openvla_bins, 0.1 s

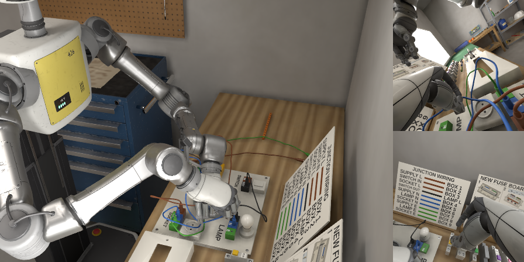R 71 198 1021, 17 59 79, 92 20 -34, 14, tips 15 29 134, 16 72 136, 7 47 80, -11 43 71. L 18 276 1201, -2 97 25, 14 -24 96, 0, tips 19 -47 123, 20 -58 125, 7 -48 68, -11 -46 60. Base. Camera 966, -3 -83 -56

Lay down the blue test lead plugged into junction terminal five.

128 128 129 128 128 128 34 128 128 128 128 128 128 128 128 128 128 128 128 129 128 128 128 128 128 0 128 128 128 128 128 128 128 128 128 128 128 128 128 128 128
